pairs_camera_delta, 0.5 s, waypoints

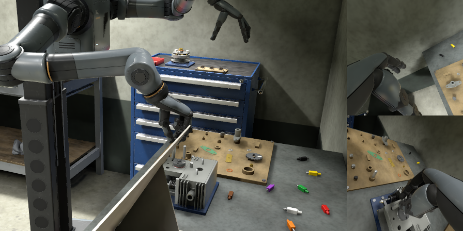R 1 61 1031, -5 95 32, 93 -8 36, 0, tips 17 40 122, 24 58 124, 6 53 124, -13 42 57. L 204 -283 1373, -4 95 32, -99 -7 7, 96, tips 17 13 122, 29 -106 123, 6 -107 125, -18 -107 121. Base. Camera 522, 4 -95 -32

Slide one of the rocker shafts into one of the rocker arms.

R: position x=+1 y=+4 z=+1 thumb thumb_x=+1 thumb_y=+8 thumb_z=-3 index index_x=+0 index_y=-6 index_z=-2 middle middle_x=+0 middle_y=-3 middle_z=-1 ring ring_x=+0 ring_y=+0 ring_z=+0 | L: position x=+0 y=+0 z=+0 | base forward=+0 left=+0 turn_left=+0.0
